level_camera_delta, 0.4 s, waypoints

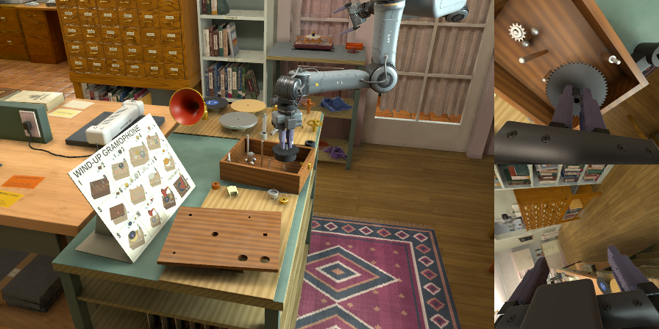R 449 408 2148, -63 47 62, 39 88 -28, 94. L 132 673 1357, 0 100 0, 96 0 29, 16. Base. Camera 798, 0 49 87, 100 1 0

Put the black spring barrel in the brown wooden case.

R500499500 L500504499499501500484 B500500500
